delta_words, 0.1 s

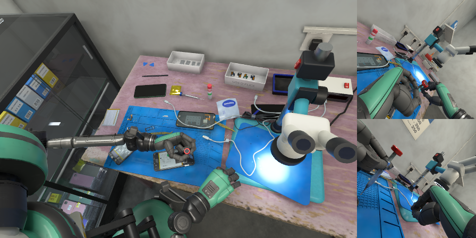R 61 644 171, 49 79 37, 56 -61 56, 0, tips 13 40 123, 21 48 125, 4 50 125, -12 51 122, -28 53 109. L -47 600 222, 68 14 -72, -72 -1 -69, 0, tips 17 -38 105, 19 -54 107, 7 -45 63, -10 -43 56, -22 -41 51. Camera 694, -13 84 52, 99 15 0

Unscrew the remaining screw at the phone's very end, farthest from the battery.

R right 0 open 1t502503500i501503500m500500500r500500500l500501500 L left 1 near 1 cw 9t502485491i503515489m500500500r500500500l501500501
